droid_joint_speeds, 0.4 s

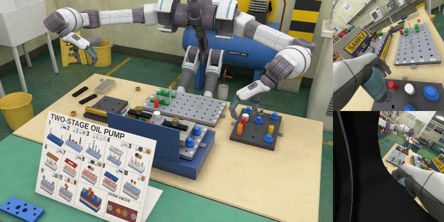R joints 115 69 -63 85 123 -100 -62, 670 -461 155, -15 0 -99, 4 100 0, 74, tips 22 11 154, 34 105 155, 9 105 155. L joints 112 63 -65 82 107 -75 -44, 803 422 91, -1 0 -100, -49 87 0, 56, tips 22 -20 153, 34 -97 154, 9 -97 155. Torso joints 288. Base. Camera 2013 506 877, -78 -29 -55, -35 94 -1

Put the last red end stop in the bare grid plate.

[0.00, 0.00, 0.00, 0.00, 0.00, 0.00, 0.00, 0.38, 0.000, 0.000, 0.000, 0.000, 0.000, 0.000, 0.000, 0.000, 0.000, -0.07, 0.02, 0.01, 0.02, -0.02, 0.09, -0.02, 0.66, 0.000, -0.017, 0.000, 0.000, 0.019, 0.000, 0.000, 0.019, 0.000, 0.000, 0.000, 0.000, 0.000]
